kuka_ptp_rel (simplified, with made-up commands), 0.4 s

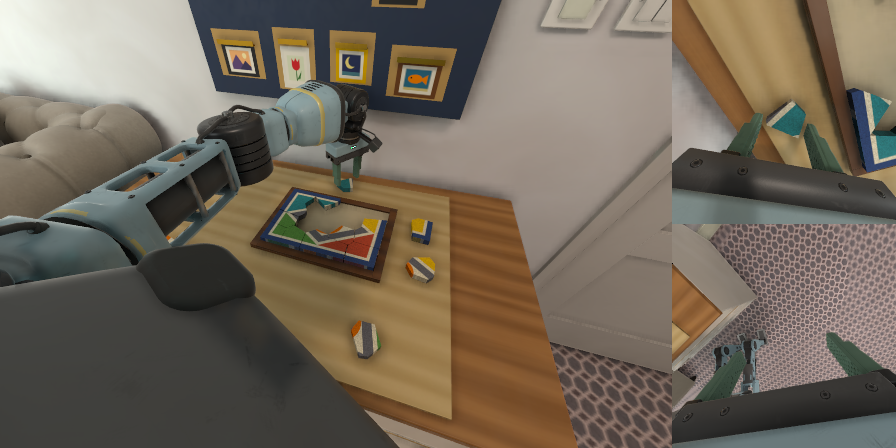R joints 39 122 12 108 126 -96 21, 376 -446 333, 0 0 -100, 0 -100 0, 110. L joints 114 35 -81 36 -97 86 -102, 670 452 41, 1 0 -100, -98 20 -1, 57. Torso joints 334. Base. Head 43 46. Camera 197 55 476, 51 48 -71, 68 -73 0

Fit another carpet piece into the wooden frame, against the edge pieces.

L: PTP_REL {A1 -1.09, A2 -0.86, A3 -0.02, A4 -1.62, A5 0.04, A6 -1.20, A7 -0.76}
L: GRIP(54.1)
